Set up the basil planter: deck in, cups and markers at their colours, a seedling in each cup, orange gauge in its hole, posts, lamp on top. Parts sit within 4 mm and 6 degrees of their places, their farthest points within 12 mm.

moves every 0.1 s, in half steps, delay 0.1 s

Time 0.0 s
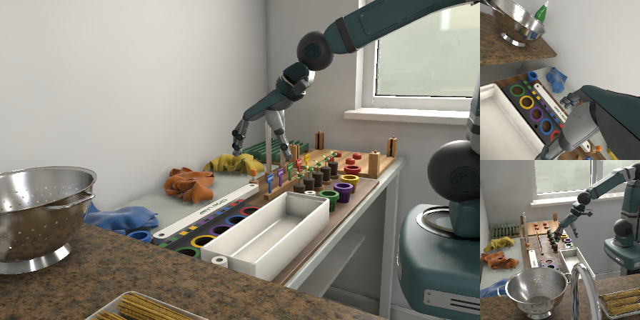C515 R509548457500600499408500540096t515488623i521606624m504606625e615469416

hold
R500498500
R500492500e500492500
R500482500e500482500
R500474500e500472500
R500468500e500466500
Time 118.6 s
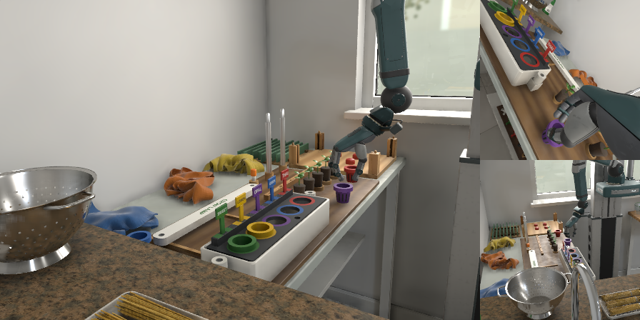C515 R571579507500600500403500523022t515528624i521565625m504565626e596438503

R518504522500506500500
hold
R500500504500500500500
hold
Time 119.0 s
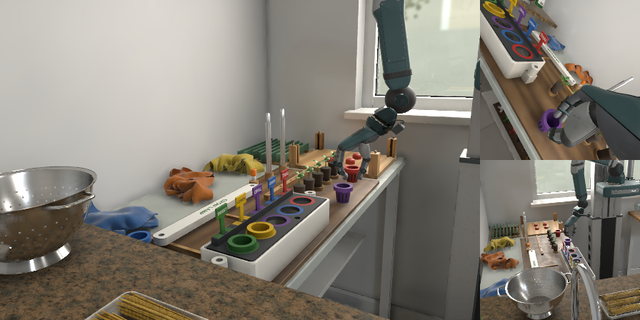C515 R574580511500600500404500528022t515528624i521565625m504565626e597439508

hold
hold
R498518501500500500500
R499536503t500505500i500495500m500494500
R499540503
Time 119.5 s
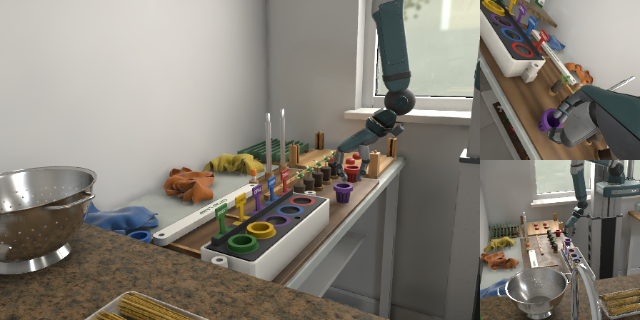C515 R574582511500600500404500528022t515528624i521565625m504565626e596440509

R498532501i500495500m500494499
R500518500t500504500i500494500m500494499
Rt500503500i500495500m500494500
Rt500504500i500494500
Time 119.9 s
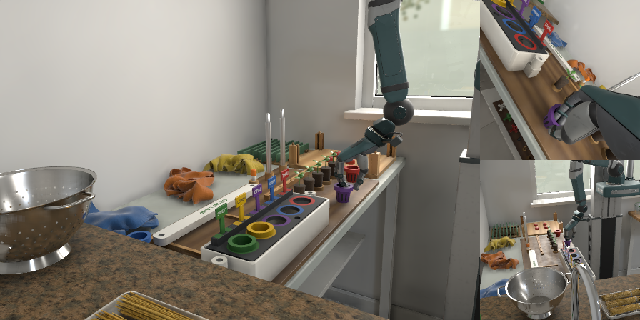C515 R574588511500600500404500528009t515534624i521558626m504557625e593447510

Rt500502499i500498499m500500499
Rt500506498i500497498m500500499
Rt501509497i500496498
R500496500t501508498m500498499
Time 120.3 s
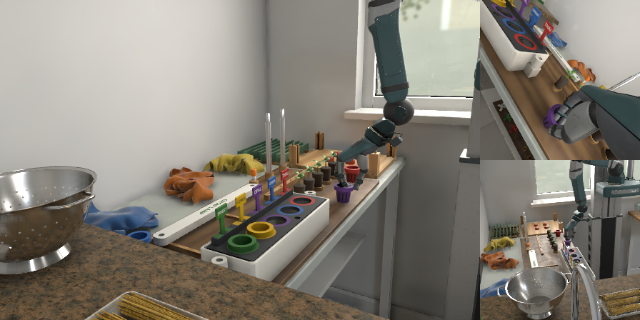C515 R574588511500600500404500528007t515534624i521556625m504557625e593447510

R500478500i500495499m500497499
R499454498
R492428488500496500500
R481414476500492500500i500495498
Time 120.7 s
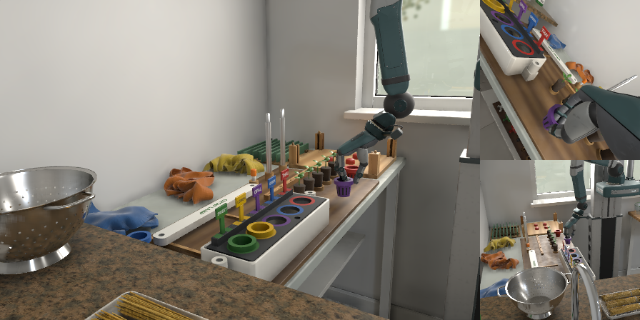C515 R574581511500600500404500528007t515535624i521556626m504556625e595443509

R464424455500486500500
R447446435500480500500
R434470421500476500500
R431486416500476500500
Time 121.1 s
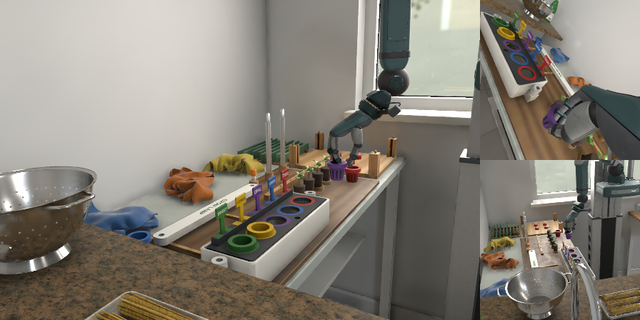C515 R565567501500600500401500516007t515535624i521556625m504556625e602427500

R432494413500478500500
R431494411500478500500
R431494411500480500500
R431494411500480500500
